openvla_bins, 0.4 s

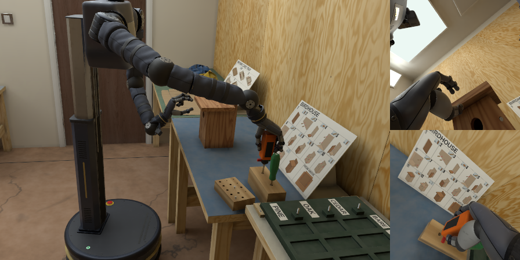R 271 67 1278, -7 91 41, 98 -1 20, 36, tips 16 22 124, 21 73 125, 4 73 125, -13 72 121, -28 87 110. L -22 -123 1620, 98 -13 14, 6 91 41, 32, tips 15 -23 124, 24 -70 125, 6 -70 125, -10 -40 66, -22 -39 59. Base. Camera 723, 6 -92 -39

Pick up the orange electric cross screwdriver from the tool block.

131 91 113 128 128 128 56 128 128 128 128 128 128 128 128 128 128 128 128 128 129 128 128 128 128 128 128 128 85 128 128 128 128 128 128 128 128 128 128 128 128 128 128 128 128 128 128
